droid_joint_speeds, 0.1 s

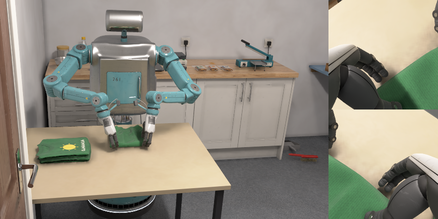R joints 75 31 -81 93 60 -65 63, 522 -67 34, -32 23 -92, 95 13 -29, 50, tips 15 14 124, 21 79 125, 4 79 126. L joints 62 28 -64 98 45 -81 68, 514 80 34, -28 -22 -94, -95 -5 30, 50, tips 15 -14 124, 21 -79 126, 4 -79 125. Torso joints 274. Base. Camera 2251 -133 856, -92 16 -35, 16 99 5

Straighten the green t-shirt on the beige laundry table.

[-0.04, -0.01, -0.02, -0.02, -0.04, 0.04, 0.00, 0.48, 0.000, 0.000, 0.000, 0.000, 0.000, 0.000, 0.000, 0.000, 0.000, -0.04, 0.01, -0.02, 0.00, -0.04, 0.04, 0.01, 0.48, 0.000, 0.000, 0.000, 0.000, 0.000, 0.000, 0.000, 0.000, 0.000, 0.000, 0.000, 0.000, 0.00]
